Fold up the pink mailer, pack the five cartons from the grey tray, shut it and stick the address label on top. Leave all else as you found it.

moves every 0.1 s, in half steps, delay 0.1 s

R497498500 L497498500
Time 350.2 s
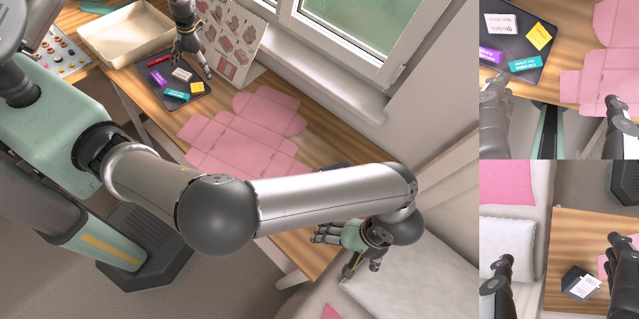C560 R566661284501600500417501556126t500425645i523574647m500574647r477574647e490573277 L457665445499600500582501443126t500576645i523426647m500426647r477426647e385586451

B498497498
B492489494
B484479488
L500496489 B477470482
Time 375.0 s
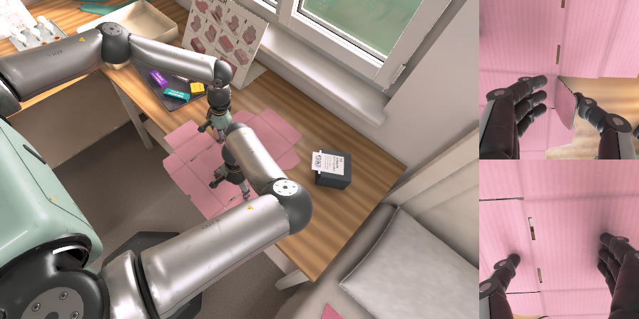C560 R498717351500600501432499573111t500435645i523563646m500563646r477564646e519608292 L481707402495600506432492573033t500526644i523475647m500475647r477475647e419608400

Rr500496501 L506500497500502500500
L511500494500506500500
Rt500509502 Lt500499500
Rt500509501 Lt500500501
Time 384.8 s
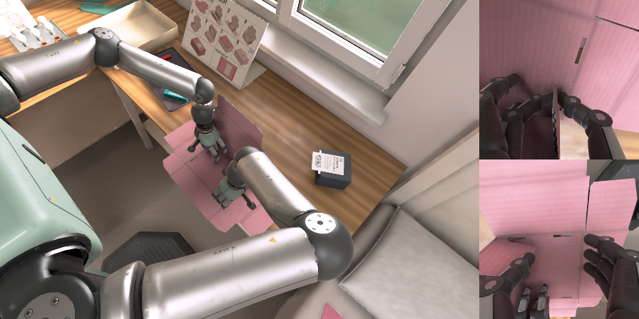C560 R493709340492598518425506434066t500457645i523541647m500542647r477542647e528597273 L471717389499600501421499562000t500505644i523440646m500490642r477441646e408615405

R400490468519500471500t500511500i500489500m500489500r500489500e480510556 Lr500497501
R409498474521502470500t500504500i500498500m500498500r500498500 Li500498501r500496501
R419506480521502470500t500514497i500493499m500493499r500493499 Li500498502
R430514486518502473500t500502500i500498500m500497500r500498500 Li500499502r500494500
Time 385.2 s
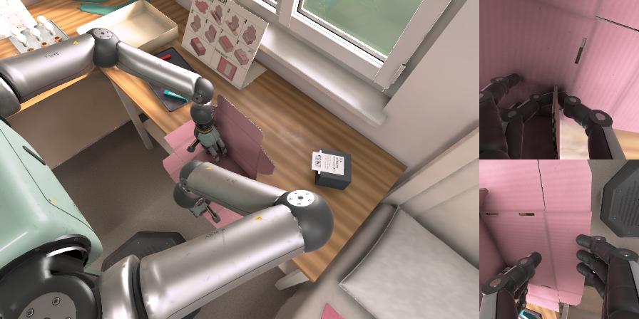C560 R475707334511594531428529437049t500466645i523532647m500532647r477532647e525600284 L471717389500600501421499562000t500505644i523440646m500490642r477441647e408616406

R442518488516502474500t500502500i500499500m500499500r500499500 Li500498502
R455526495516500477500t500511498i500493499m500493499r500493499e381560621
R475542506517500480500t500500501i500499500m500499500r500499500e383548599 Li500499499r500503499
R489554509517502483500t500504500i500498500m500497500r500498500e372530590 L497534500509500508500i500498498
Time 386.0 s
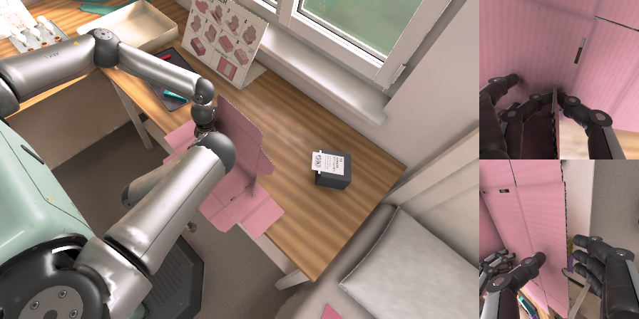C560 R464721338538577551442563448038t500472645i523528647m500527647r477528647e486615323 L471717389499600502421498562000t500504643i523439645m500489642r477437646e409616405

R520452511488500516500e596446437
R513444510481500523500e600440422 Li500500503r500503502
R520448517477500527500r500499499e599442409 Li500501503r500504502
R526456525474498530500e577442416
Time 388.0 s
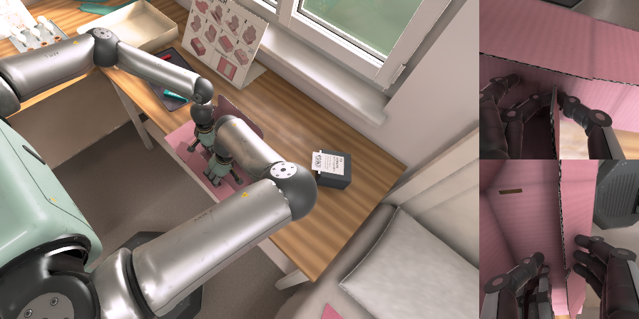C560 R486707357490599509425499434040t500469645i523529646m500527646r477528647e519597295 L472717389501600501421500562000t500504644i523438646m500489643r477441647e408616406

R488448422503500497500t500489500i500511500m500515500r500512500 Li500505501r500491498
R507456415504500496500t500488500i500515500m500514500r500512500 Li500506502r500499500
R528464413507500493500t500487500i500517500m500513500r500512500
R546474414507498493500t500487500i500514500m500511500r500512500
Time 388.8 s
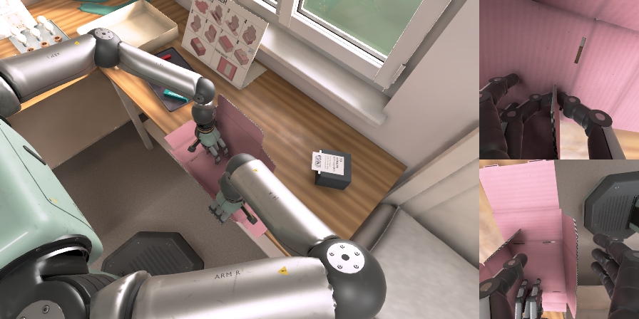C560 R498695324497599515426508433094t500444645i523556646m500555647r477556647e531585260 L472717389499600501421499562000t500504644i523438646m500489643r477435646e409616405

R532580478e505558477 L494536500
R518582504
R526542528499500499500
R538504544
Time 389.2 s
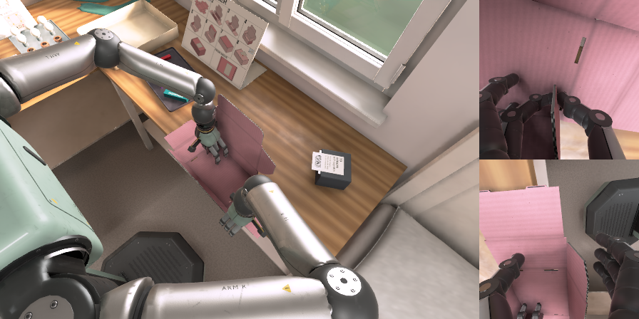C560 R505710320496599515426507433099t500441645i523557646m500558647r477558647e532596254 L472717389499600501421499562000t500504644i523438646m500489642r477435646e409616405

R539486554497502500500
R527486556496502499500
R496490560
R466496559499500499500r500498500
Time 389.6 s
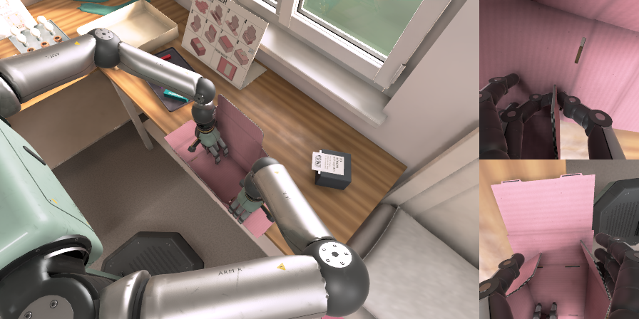C560 R511708331497599512426506434099t500441645i523557646m500558647r477560646e531595262 L472717389499600501421499562000t500504644i523438646m500489642r477435646e409616405

R453500558499500499500r500497500e483502570
R453500558499502499500r500496500e479502574
R452500559499502499500
R459502549
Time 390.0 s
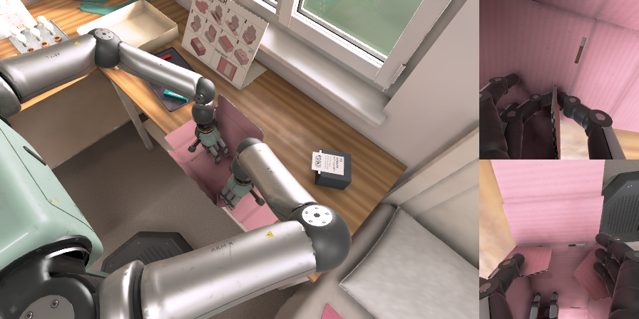C560 R503708343498599511426506433099t500441645i523557646m500558647r477557646e528596276 L472717389499600501422499562000t500504644i523438646m500489642r477435646e409616405

R468500539 L493534499
R478500529499500499500r500501500
R489500514t500499500
R503502494501500499500r500502500
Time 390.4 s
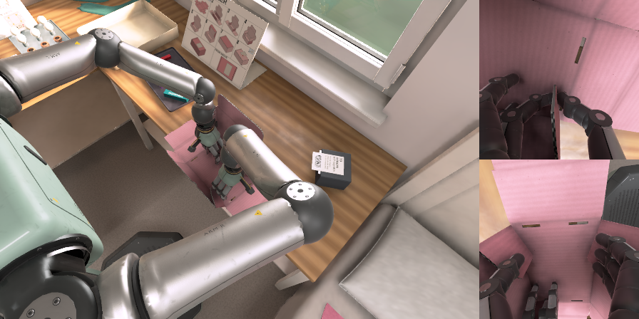C560 R497708350499600510426506433099t500441645i523557646m500558647r477556646e524597286 L472717389499600501422499562000t500504644i523438646m500489642r477435646e409616405

R527502454507500498500
R546502420513500495500
R555498408518500493500r500502501e536492376
R549494411522498488500r500502500e530488368
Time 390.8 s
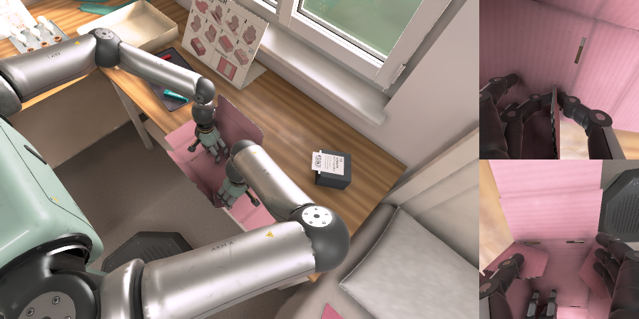C560 R503708339502599516426512434100t500440645i523557646m500558647r477557647e528597276 L472717389499600501422499562000t500504644i523438646m500489642r477435646e409616405

R534496421525498483500e514510367
R518502426526498478500e504532360
R503506436525498477500r500499500e494542370
R493506444525498477500e480544379
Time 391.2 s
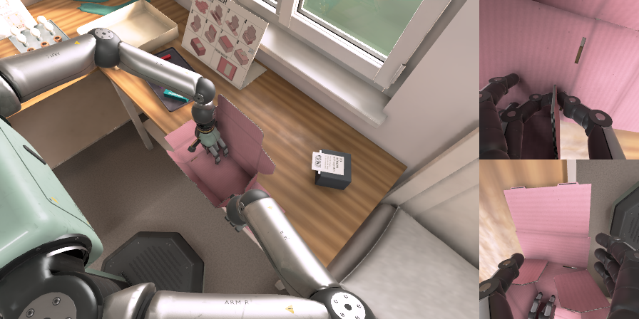C560 R509707324513594532429531437100t500440645i523557646m500558647r477559647e532598246 L472717389499600501422499562000t500504644i523438646m500489643r477435646e409616405

R489508451524500478500e471548383
R491506455522500477500e462546389
R492506459521500478500e460542406
R494506461521500481500e462538424
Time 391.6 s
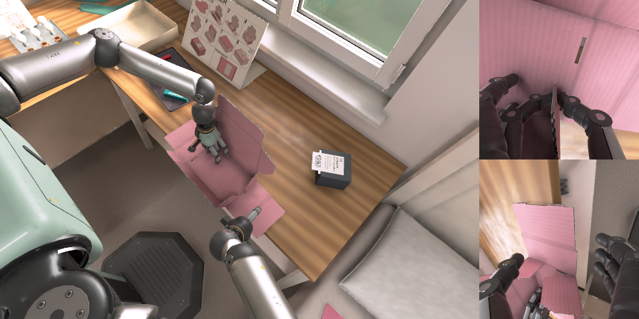C560 R508708312530582549438555444100t500440645i523558646m500558647r477558647e526608221 L472717389499600501422499562000t500504644i523438646m500489643r477435646e409616405

R498504465517500483500e468536450
R501502479511500488500
hold
R500500503
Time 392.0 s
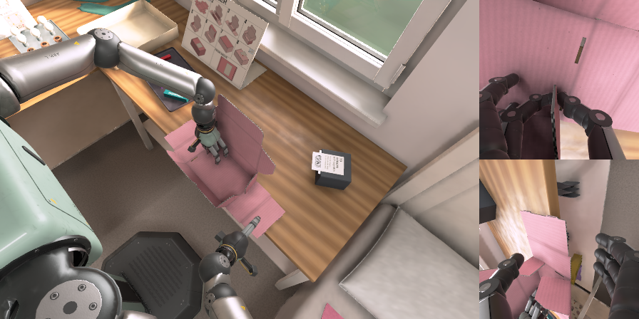C560 R508709305537574555443565450100t500440645i523558646m500558647r477558647e520614210 L472717389499600501422499562000t500504644i523438646m500489643r477435646e409616405

L493536499
R504508504500500497500t500502500i500497500m500498500r500498500
R521536509505502489500t500506500i500494500m500495500r500495500e498540517
R537556516510502484500t500509500
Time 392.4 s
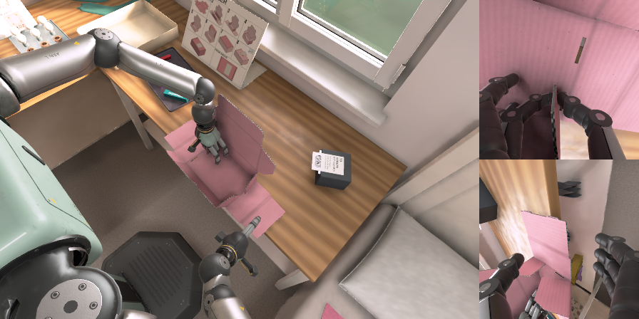C560 R509710306539573557445567451098t500441645i523556646m500557647r477557647e520615210 L472717389499600501422499562000t500504644i523438646m500489643r477435646e409616405

R544546523507500487500t500504500i500494500m500495500r500495500
R546520533504498493500i500495500m500495500r500495500
R539506532501498499500t500501500m500495500r500495500
R529494525t500502500
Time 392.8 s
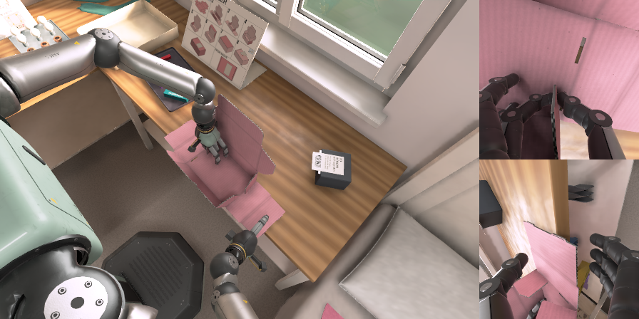C560 R517718310544567560450574454088t500446645i523550646m500552647r477552647e520623216 L472717389499600501422499562000t500504644i523438646m500489643r477435646e409616405

R517470511500512503500t500503500
R507446498502524504500t500499500
R497430497500528506500t500505500i500496500m500496500r500496500
R493428502499524504500t500512500i500492500m500493500r500493500
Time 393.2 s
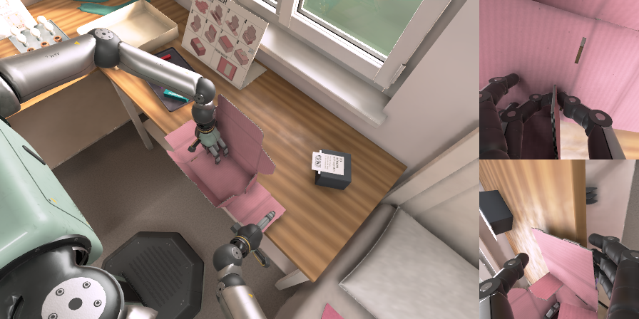C560 R522712312548567557446573459083t500447645i523548646m500549647r477549647e521620215 L472717389499600501422499562000t500504644i523438646m500489643r477435646e409616405

R489436512496518504500t500516500i500491500m500492500r500491500
R485446519496514507500t500499500i500503500m500503500r500501500
R482454524497510506500m500505500
R484468523497506506500 L492536500
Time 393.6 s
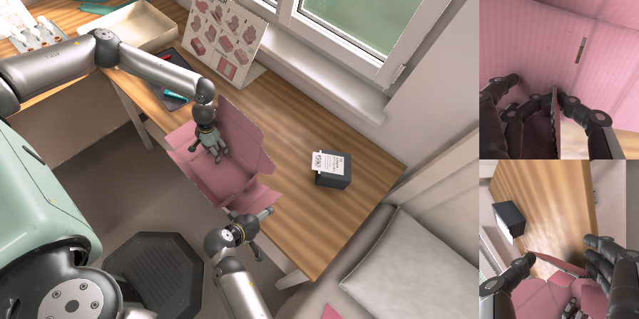C560 R519696314553570547437570467071t500456645i523544646m500544647r477547647e522616214 L472717389499600501422499562000t500504644i523439646m500489642r477435646e409616405

R481478523497502506500r500501500
R485484519496500507500
R485486519496498507500
R485488524493496510500r500499500
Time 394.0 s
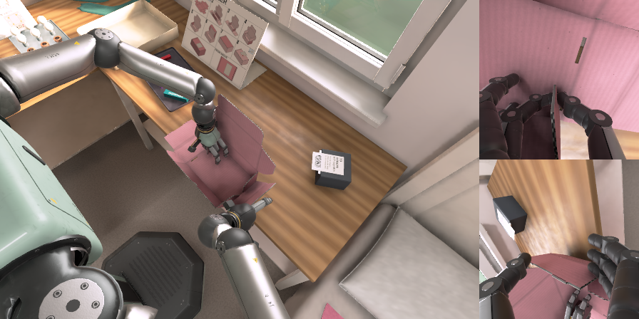C560 R515691319551573546434567466079t500451645i523548646m500548647r477549647e524617219 L472717389499600501422499562000t500504644i523439646m500489642r477435646e409616405

R478496540489488517500
R477506547485482522500
R481516543482478522500r500499500
R485522536482476522500
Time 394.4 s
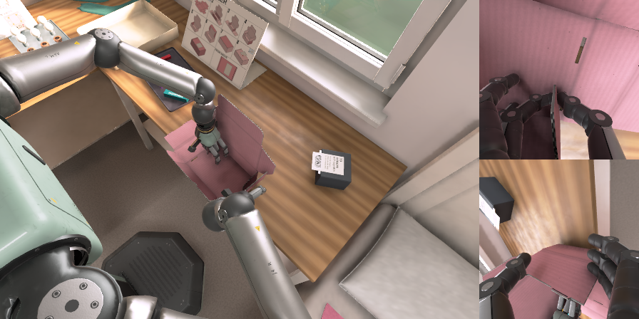C560 R511690327537582545431556454079t500450645i523548646m500548647r477548647e526620232 L472717389499600501422499562000t500504644i523439646m500489642r477435646e409616405

R489524531483476520500
R492524528485474519500
R492524528485474519500
R493520524488478516500
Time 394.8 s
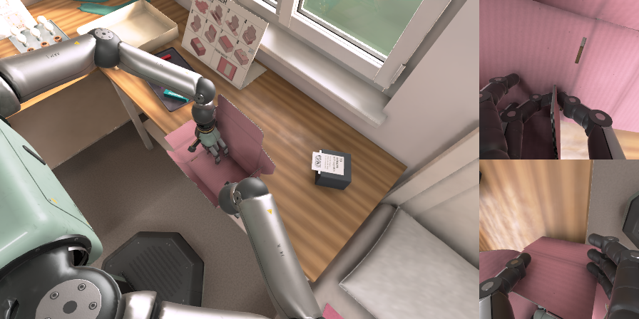C560 R508695332519590540434542437079t500450645i523548646m500548647r477547647e527620238 L472717389499600501422499562000t500504644i523439646m500489642r477435646e409616405

hold
hold
R500500500500500500500
hold
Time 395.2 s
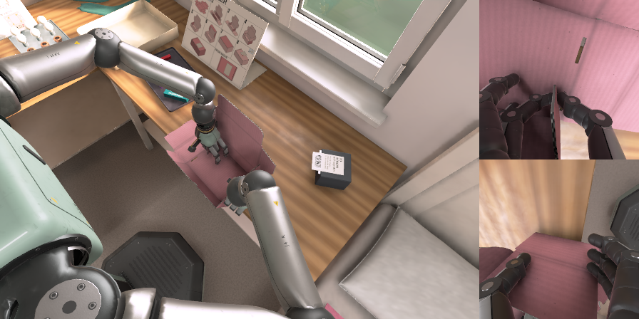C560 R507697335509593536438534429079t500450645i523548646m500548647r477547647e528620242 L472717389499600501422499562000t500504644i523439646m500489642r477435646e409616405

R500502503r500501500
hold
R487512493497492506500
R473524485493480513500r500501500
R466530478492478517500
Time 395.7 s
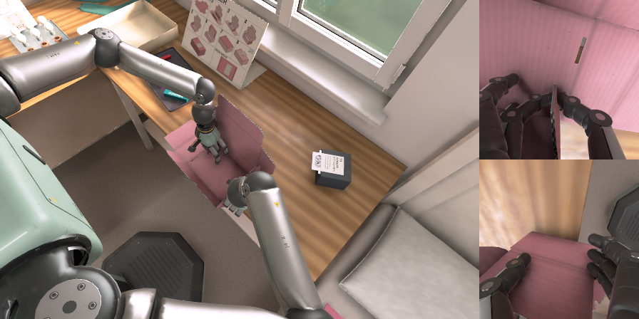C560 R505699334505594535441531426079t500450645i523548646m500548647r477548647e528621241 L472717389499600501422499562000t500504644i523439646m500489642r477435646e409616405

R463528475495480517500
R460522470496488513500e497502483
R458514468
R463508478500510503500
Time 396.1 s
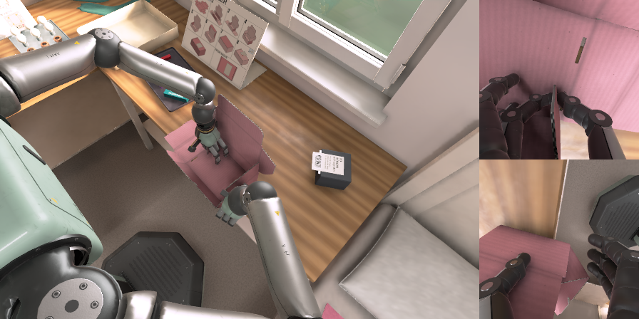C560 R497704328491595531447522418080t500450645i523548646m500548647r477548647e527622238 L472717389499600501422499562000t500504644i523439646m500489642r477435646e409616405

R467506488503524503500t500501499
R474504498503532503500
R480502506503534500500
R482502510503534500500
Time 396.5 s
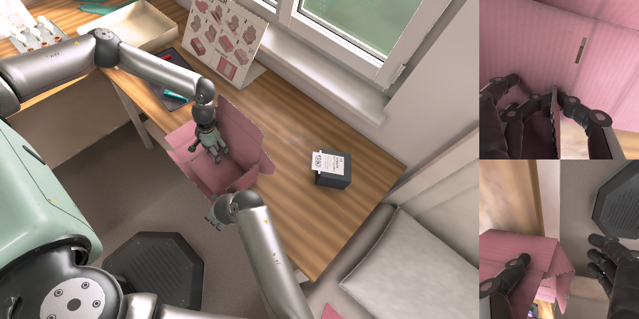C560 R491705325496594534432522430080t500450645i523548646m500548647r477548647e526624235 L472717389499600501422499562000t500504644i523439646m500489642r477435646e409616405

R483500509503534500500t500501500
R490498513506532497500
R500496520507528493500
R516492529508520486500t500501501
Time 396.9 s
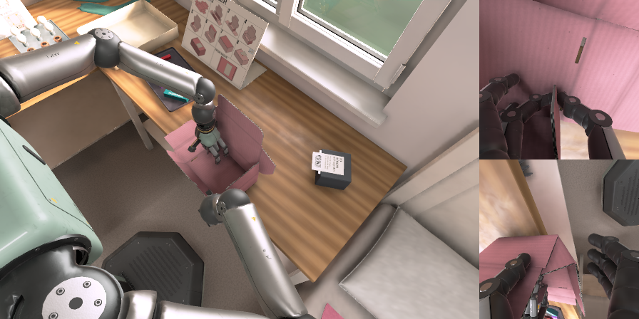C560 R489705327506593537418526449079t500451644i523548646m500548647r477548647e525628239 L472717389499600501422499562000t500504644i523439646m500489642r477435646e409616405

R528490535510510481500
R530490535510504481500
R527492529508502483500t500499500r500499500
R519494518t500499500r500498500
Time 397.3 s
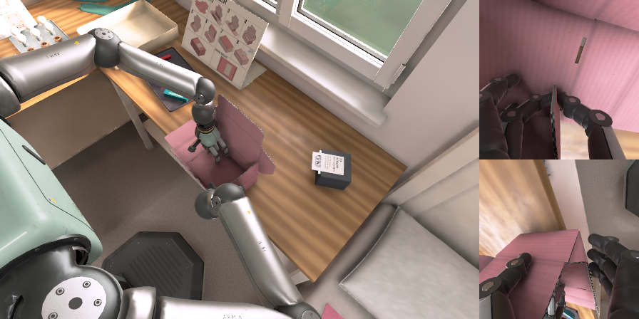C560 R494703334520588543418539458078t500452645i523548646m500548647r477550646e524630243 L472717389499600501422499562000t500504644i523439646m500489642r477435646e409616405

Rr500497500
R502500504501500499500t500499500r500496500
hold
Rt500498500r500496501
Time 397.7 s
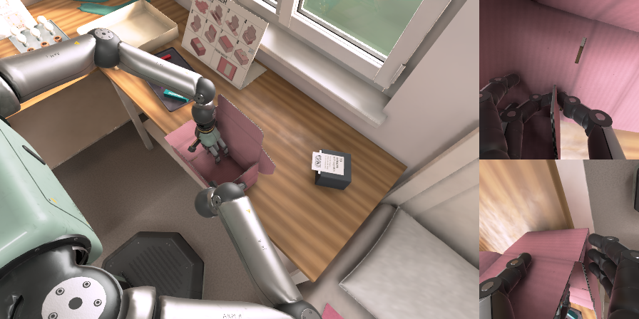C560 R496703335523587544419542459079t500451645i523548646m500548647r477550646e524630244 L472717389499600501422499562000t500504644i523439646m500489642r477435646e409616405

Rr500495501
R497500509494500500500
R493500516487498496500
R493500521480494498500r500496500e505482590
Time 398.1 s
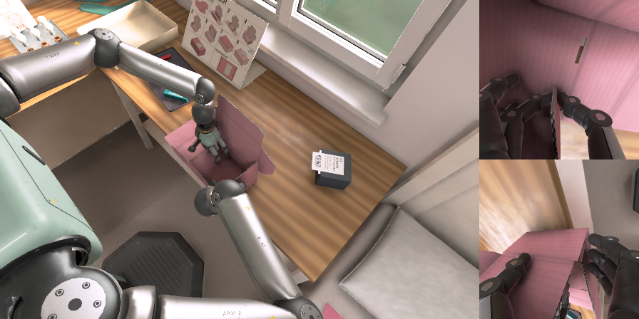C560 R495703336523588542419541458080t500450645i523548646m500548647r477549647e524630246 L472717389499600501422499562000t500504644i523439646m500489642r477435646e409616405

R493500524472490501500e508464605
R492502528473486502500r500496500e505460593
R491504530477484503500e503460572
R489504517482476505500t500502500e504462542
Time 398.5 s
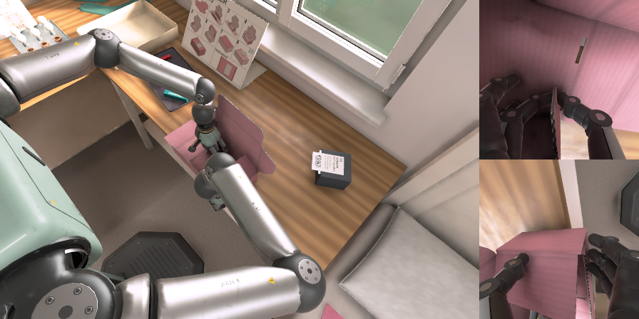C560 R495702338522593530422535448082t500448645i523548646m500548647r477549647e525624263 L472717389499600501421499562000t500504644i523439646m500489642r477435646e409616405

R492502500483468503500t500504500r500495500e509460520
R491502489485464505500e509460508
R491500483485464505500t500505501r500499500e507462507
R493500485485464505500t500506501r500502500e506458511
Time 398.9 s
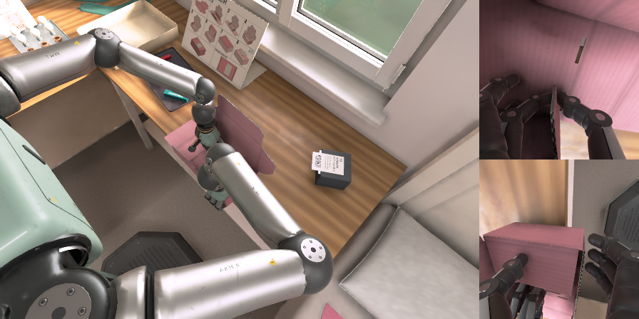C560 R493702339515596523436527428084t500447644i523548646m500548647r477545647e527615269 L472717389499600501421499562000t500504643i523439646m500489642r477435646e409616405

R494502486486464503500t500507501r500503500e506458511
R498502487486462503500e502468510
R500504489486462503500t500507500
R503504491486462503500
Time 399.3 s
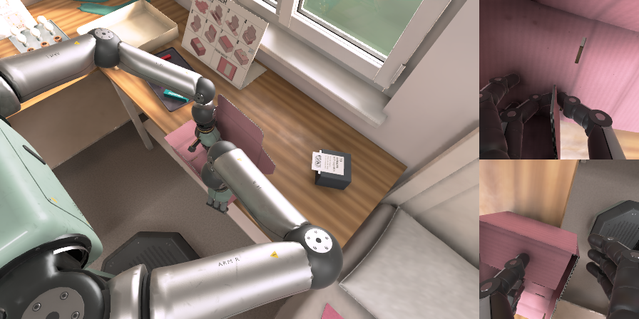C560 R492701337510598518454520413082t500449645i523548646m500548647r477547647e528607271 L472717389499600501421499562000t500504643i523439646m500489642r477435646e409616405

R504506493487464502500t500506500
R504506496487464502500
R506508497487464502500
R507510498490462502500
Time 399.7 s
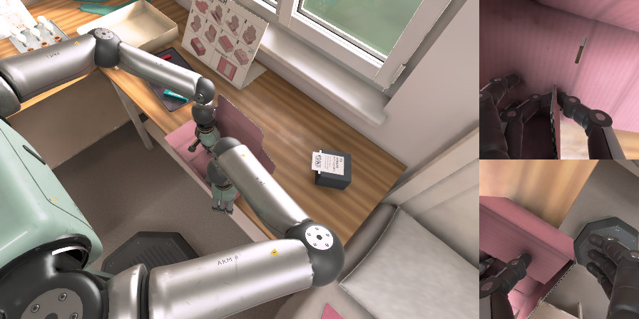C560 R493701336505599512482512402078t500452645i523548646m500548647r477547647e528605272 L472717389499600501421499562000t500504643i523439646m500489642r477435646e409616405

R507512498492462500500
R508514500493462499500t500502501
R509516503493462499500t500501501
R509518505493464499500
